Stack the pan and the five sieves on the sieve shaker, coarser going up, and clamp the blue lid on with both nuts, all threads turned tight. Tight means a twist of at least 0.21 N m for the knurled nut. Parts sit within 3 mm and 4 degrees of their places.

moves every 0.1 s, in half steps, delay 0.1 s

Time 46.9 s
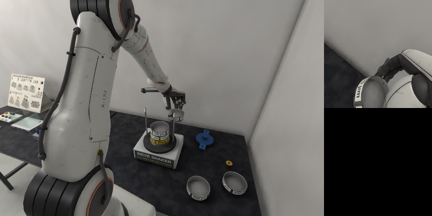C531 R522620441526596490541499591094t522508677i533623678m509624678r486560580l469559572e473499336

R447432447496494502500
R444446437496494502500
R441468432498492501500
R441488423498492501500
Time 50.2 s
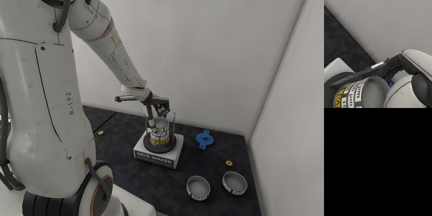C531 R498617409526596492531500595095t521507677i533624678m509624678r486560580l469559572e462486305

R499478498t499500500i500501500m500501500
R502460499499500503500t500499500i500502500m500502500
R512454498t500493500i500508500m500509500r500499502l500499502
R528460497499500503500t500492500i500509500r500496505l500499504
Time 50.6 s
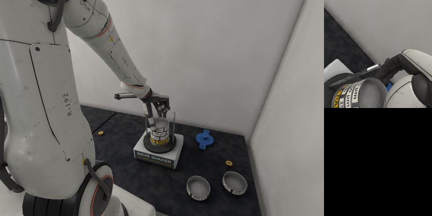C531 R497612409525596491532500595098t521506677i533625678m509626678r486560580l469559572e461485302

R540476495497500504500t500494500r500498508l501498504
R552484491496498505500t500498500l501498508
R556492486494498506500r500500504l501498506
R556496482496498505500r500500503l500500504
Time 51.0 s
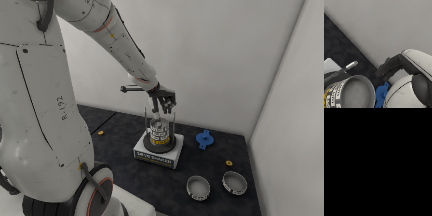C531 R506606408523597490531503595115t521498677i534634678m509634678r486558587l469557578e462485299

R556502477497498506500r500500503l501500503
R554506474497498506500r500500503
R555510471497498504500r500500503
R556512468497498504500r500500503l500499501
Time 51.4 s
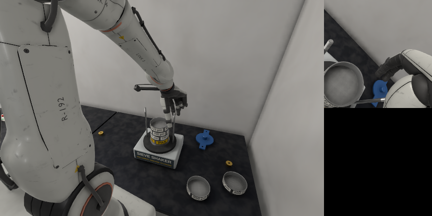C531 R518607403518597487529508595115t521498677i534634678m509634678r486557591l470556583e464485300

R556514464497498504500
R557518463497498504500
R558522460499498503500l501500500
R557524458499498503500
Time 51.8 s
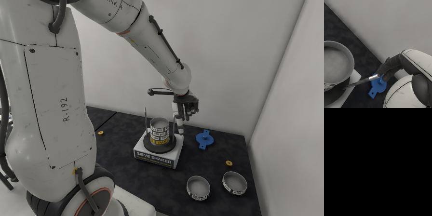C531 R530610396515598485527511596115t521498677i534634678m509634678r486557594l469555585e468486302

R556524457501498502500
R556526457
R556528457502498499500
R556530457
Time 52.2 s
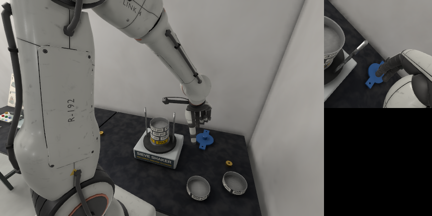C531 R543616387513598486526511596115t521498677i534634678m509634678r486557594l470555585e473487304

R557532454501498497500
R555532455503498496500
R555532455504498495500
R557534454
